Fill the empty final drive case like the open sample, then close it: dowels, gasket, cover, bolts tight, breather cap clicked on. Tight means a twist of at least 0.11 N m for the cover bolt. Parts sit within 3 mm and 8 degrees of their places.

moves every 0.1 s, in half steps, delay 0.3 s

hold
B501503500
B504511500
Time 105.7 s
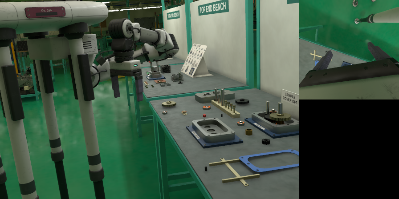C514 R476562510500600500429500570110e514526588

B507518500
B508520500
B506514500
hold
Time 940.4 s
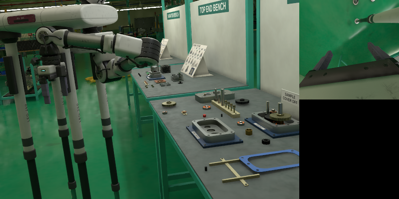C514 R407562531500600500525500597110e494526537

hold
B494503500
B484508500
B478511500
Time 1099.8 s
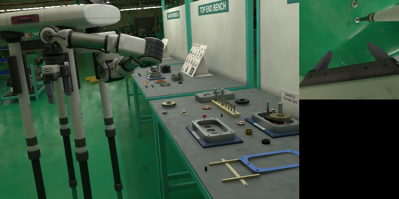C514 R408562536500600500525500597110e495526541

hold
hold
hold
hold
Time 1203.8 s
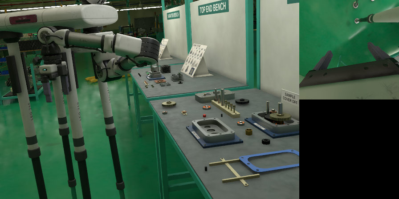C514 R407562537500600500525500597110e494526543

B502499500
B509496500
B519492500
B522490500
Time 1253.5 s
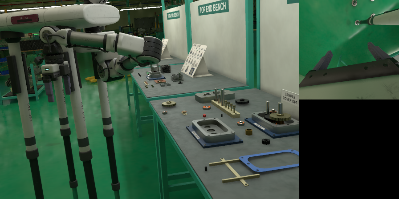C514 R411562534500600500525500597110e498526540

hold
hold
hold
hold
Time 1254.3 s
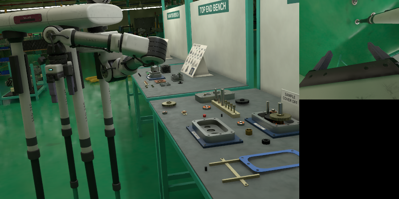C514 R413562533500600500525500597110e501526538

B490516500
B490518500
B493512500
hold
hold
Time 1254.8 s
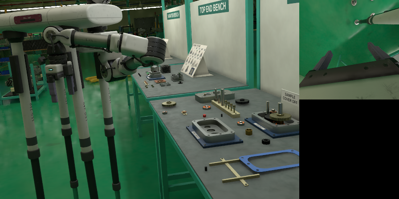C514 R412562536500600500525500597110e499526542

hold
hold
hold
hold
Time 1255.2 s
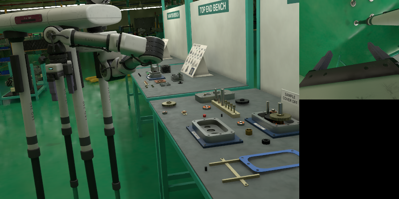C514 R411562540500600500525500597110e498526545

B501499500
B508495500
B516489500
B520486500
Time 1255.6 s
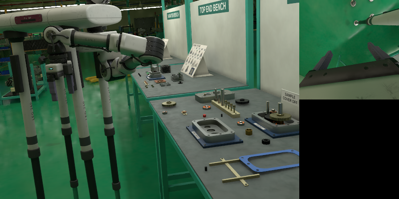C514 R411562540500600500525500597110e498526545

B514490500
hold
hold
hold
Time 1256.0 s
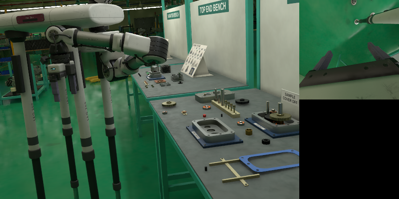C514 R416562534500600500525500597110e503526540

hold
hold
hold
hold
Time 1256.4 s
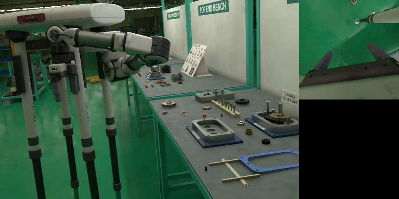C514 R416562534500600500525500597110e504526539

hold
B498500500
B490502500
B478503500
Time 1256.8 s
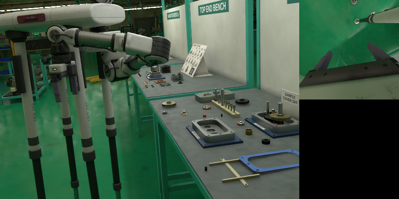C514 R416562534500600500525500597110e504526539

B472504500
B476504500
hold
hold
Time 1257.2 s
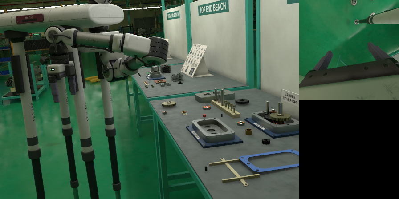C514 R413562535500600500525500597110e500526541

hold
hold
hold
hold
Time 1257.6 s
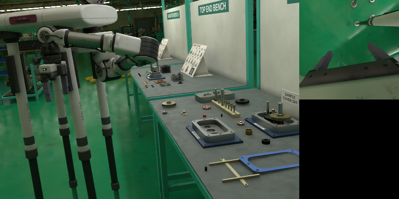C514 R407562538500600500525500597110e494526543

hold
hold
hold
B506499500
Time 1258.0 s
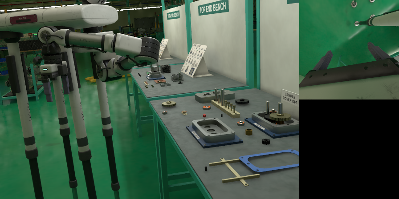C514 R407562538500600500525500597110e494526543

B518498500
B528497500
B527496500
B516498500
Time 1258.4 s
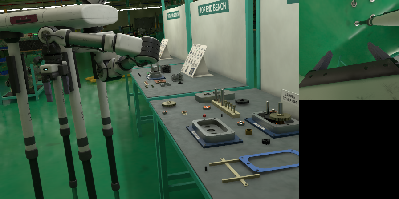C514 R409562537501600500525500597110e497526542

hold
hold
hold
hold
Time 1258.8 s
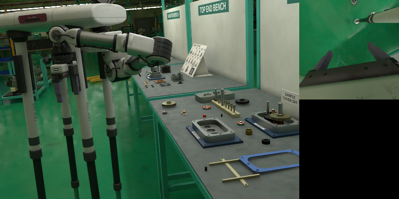C514 R418562533500600500525500597110e504526539

hold
hold
B498501500
B490504500
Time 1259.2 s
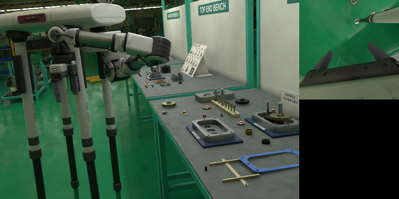C514 R417562534500600500525500597110e504526539

B481508500
B479508500
B488505500
hold
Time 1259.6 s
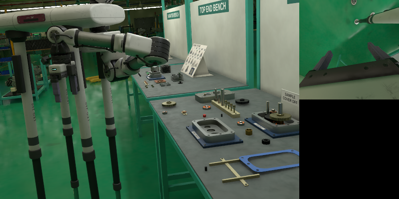C514 R414562536500600500525500597110e501526542

hold
hold
hold
hold
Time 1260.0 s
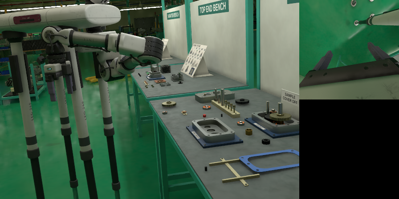C514 R411562538500600500525500597110e498526544

hold
hold
hold
B504499500
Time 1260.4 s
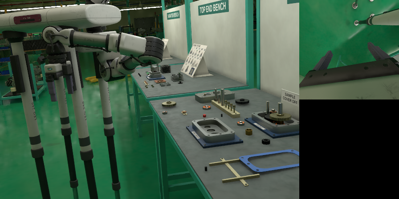C514 R411562538500600500525500597110e498526544

B513495500
B521492500
B521492500
B512496500
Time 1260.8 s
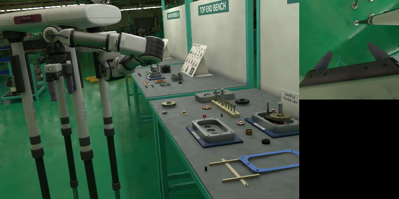C514 R412562538501600500525500597110e500526543

hold
hold
hold
hold
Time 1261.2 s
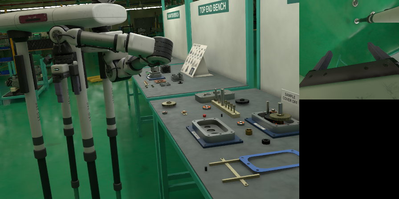C514 R418562533500600500525500597110e505526539

hold
hold
hold
hold
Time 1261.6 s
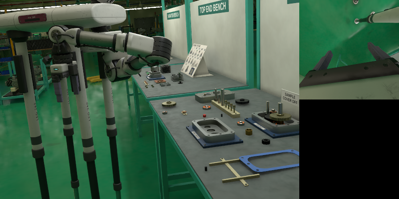C514 R418562534500600500525500597110e505526539

B496501500
B488505500
B480509500
B480508500
B489504500
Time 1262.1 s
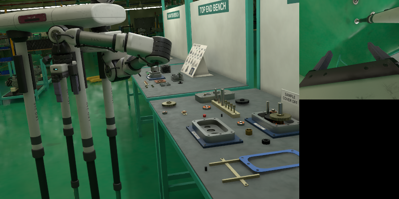C514 R417562534500600500525500597110e504526539

hold
hold
hold
hold
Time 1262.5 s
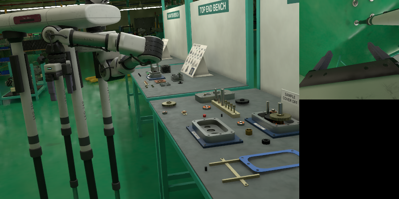C514 R410562539501600500525500597110e498526544

hold
hold
hold
hold
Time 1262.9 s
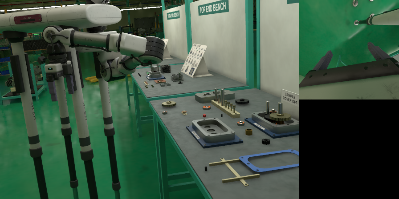C514 R411562538500600500525500597110e498526544

B501499500
B508495500
B517490500
B521488500
B515492500
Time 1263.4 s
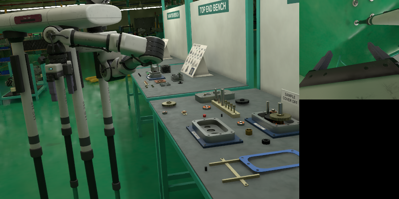C514 R412562538501600500525500597110e499526543

hold
hold
hold
hold
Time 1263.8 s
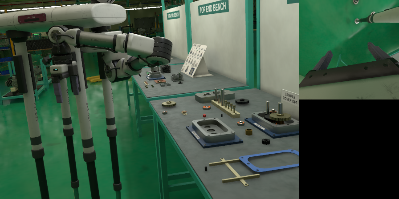C514 R418562532500600500525500597110e505526538

hold
hold
hold
hold
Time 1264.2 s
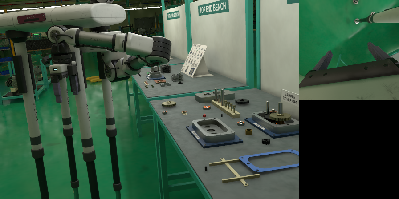C514 R417562533500600500525500597110e504526538

B499501500
B491504500
B480507500
B475509500
B482507500
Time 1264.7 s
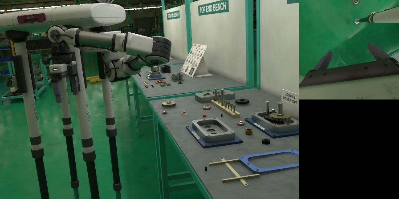C514 R417562533500600500525500597110e503526539

hold
hold
hold
hold
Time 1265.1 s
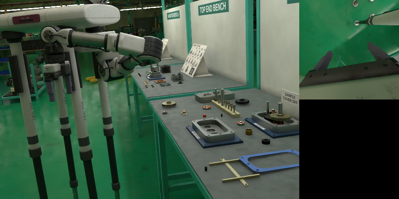C514 R409562539501600500525500597110e497526544

hold
hold
hold
hold
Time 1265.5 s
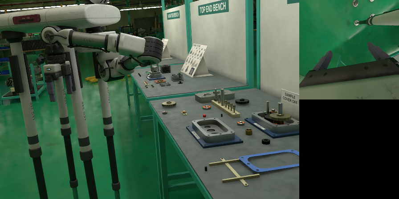C514 R410562538500600500525500597110e497526543

B501500500
B508499500
B519497500
B525496500
B519497500
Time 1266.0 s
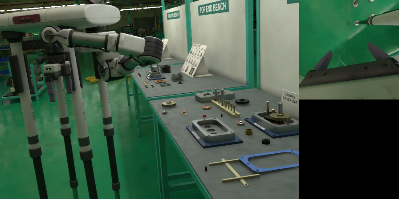C514 R410562538500600500525500597110e497526543

hold
hold
hold
hold
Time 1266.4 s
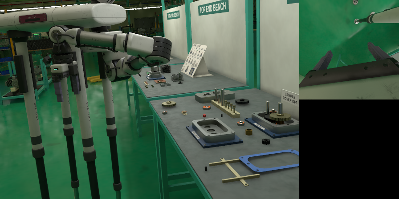C514 R418562534500600500525500597110e505526540

hold
hold
hold
hold
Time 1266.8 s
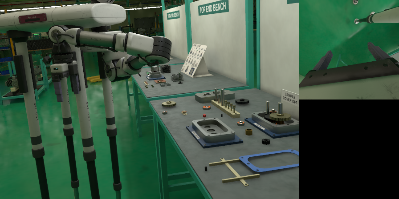C514 R418562535500600500525500597110e505526540

B499500500
B491500500
B479499500
B472498500
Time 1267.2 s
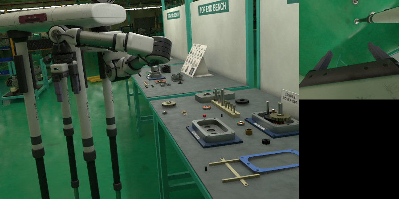C514 R418562535500600500525500597110e505526540

B475498500
hold
hold
hold
